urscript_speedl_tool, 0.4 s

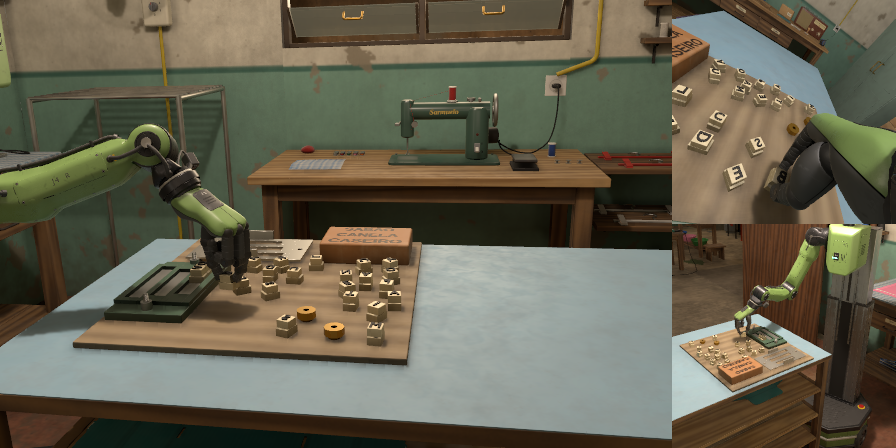R -178 343 948, 2 100 3, 90 0 -44, 8, tips 15 30 125, 15 61 125, 7 44 71, -10 41 63. Base. Camera 407, -1 27 96, 100 3 0

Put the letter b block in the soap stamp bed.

speedl(in_tool([0.030, -0.150, -0.046, -0.24, -0.03, -0.54]), a=5)
rq_move(255)
set_thumb([0.000, 0.000, 0.000])
set_index([0.000, 0.000, 0.000])
set_middle([0.000, 0.000, 0.000])
set_ring([0.000, 0.000, 0.000])
set_base([0.000, 0.000, 0.000])
